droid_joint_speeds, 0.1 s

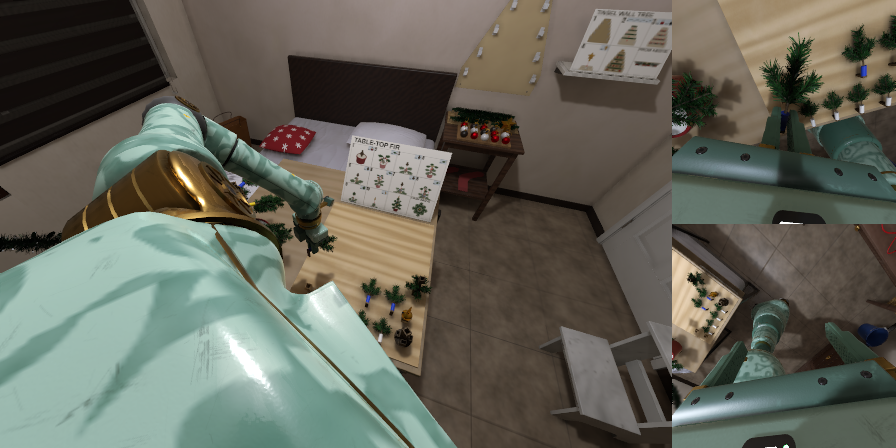R joints 126 54 -94 116 -106 128 -161, 338 -235 650, 0 0 -100, 0 -100 0, 110. L joints 24 84 -70 104 83 -54 46, 250 477 202, 1 -1 -100, 9 -100 1, 10. Torso joints 564. Base. Head 56 49. Camera 60 65 819, 37 55 -75, 83 -56 0

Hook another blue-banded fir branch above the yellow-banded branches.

[0.00, 0.00, 0.00, 0.00, 0.00, 0.00, -0.01, 0.00, -0.05, 0.72, -0.01, 0.04, 0.78, 0.28, -1.95, 1.00, 0.000, 0.000, 0.000, 0.00, 0.00, 0.00]
